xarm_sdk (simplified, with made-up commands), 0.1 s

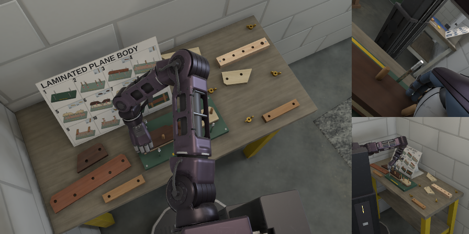R 163 -402 78, 0 0 -100, -26 97 0, 37, tips 13 15 104, 18 64 105, 3 64 105, -11 64 102, -23 66 92. Base. Camera 131 -69 1177, -8 -34 -94, -98 18 1
arm.set_servo_cartesian([163.1, -401.8, 78.3, -179.9, 0.1, -165.0])
arm.set_gripper_position(385)
arm.move_thumb(12.9, 14.8, 104.3)
arm.move_index(17.6, 63.9, 104.8)
arm.move_middle(3.5, 63.9, 104.8)
arm.move_ring(-10.6, 64.4, 102.1)
arm.move_little(-23.2, 65.8, 92.0)
base.move(0.0, 0.0, 0.0)

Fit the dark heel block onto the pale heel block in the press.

arm.set_servo_cartesian([163.1, -402.5, 66.6, -180.0, 0.1, -164.9])
arm.set_gripper_position(378)
arm.move_thumb(11.9, 15.5, 104.6)
arm.move_index(17.6, 63.5, 105.1)
arm.move_middle(3.4, 64.1, 105.0)
arm.move_ring(-10.6, 65.1, 102.0)
arm.move_little(-23.2, 65.7, 92.0)
base.move(-0.1, -0.1, 0.0)
